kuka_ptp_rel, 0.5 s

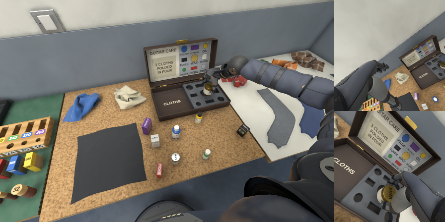R joints 59 67 -70 91 61 -48 30, 591 -403 105, -1 0 -100, 100 2 -1, 40, tips 16 17 124, 24 71 125, 6 72 125, -10 43 56, -22 42 51. L joints 129 -2 -79 67 -93 101 -111, 500 -96 558, 0 0 -100, -100 0 0, 96, tips 15 12 123, 21 -106 124, 4 -106 125, -13 -107 122, -28 -104 102. Torso joints 741. Base. Head -18 52. Camera 122 -23 625, 59 -19 -79, -31 -95 0

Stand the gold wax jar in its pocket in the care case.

R: PTP_REL {A1 -0.95, A2 -5.10, A3 0.09, A4 -7.58, A5 -1.31, A6 1.44, A7 -0.13}
R: GRIP(25.3)
